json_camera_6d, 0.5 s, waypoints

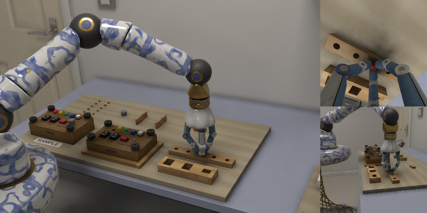R 123 130 1348, 7 90 44, 88 15 -45, 9, tips 0 -13 146, 11 6 146, -10 6 146. Base. Camera 766, -7 -90 -44
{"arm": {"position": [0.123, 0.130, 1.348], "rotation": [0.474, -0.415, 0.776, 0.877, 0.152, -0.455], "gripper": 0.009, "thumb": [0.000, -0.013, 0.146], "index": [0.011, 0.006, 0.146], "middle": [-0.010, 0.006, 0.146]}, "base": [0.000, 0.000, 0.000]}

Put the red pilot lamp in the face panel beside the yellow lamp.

{"arm": {"position": [0.122, 0.116, 1.341], "rotation": [0.482, -0.414, 0.772, 0.873, 0.156, -0.462], "gripper": 0.000, "thumb": [0.000, -0.007, 0.143], "index": [0.004, 0.002, 0.141], "middle": [-0.001, 0.000, 0.141]}, "base": [0.000, 0.000, 0.000]}
